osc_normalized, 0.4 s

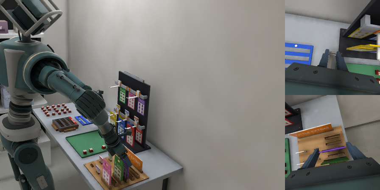R 357 -377 111, 50 0 -87, -1 -100 -1, 88. L 519 183 91, 50 -6 -86, -10 -99 0, 24. Base. Camera -289 -1354 866, 56 76 -34, 82 -57 7

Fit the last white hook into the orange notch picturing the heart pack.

[0.000, 0.000, 0.000, 0.000, 0.000, 0.000, -0.59, -0.108, -0.297, 0.517, -0.003, -0.004, 0.034, 0.70, 0.000, 0.000, 0.000]
